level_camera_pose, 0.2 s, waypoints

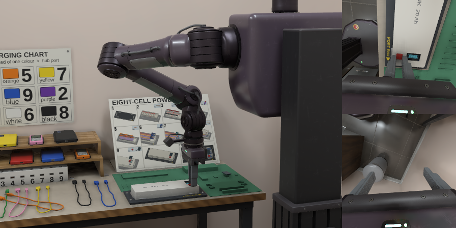R 498 403 2007, 0 100 0, -66 0 75, 110. L 65 532 1640, -1 100 0, -27 0 96, 13. Base. Camera 576, 0 18 98, 100 1 0
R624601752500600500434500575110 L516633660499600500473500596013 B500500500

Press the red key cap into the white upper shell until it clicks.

L516632660499600500474500597000
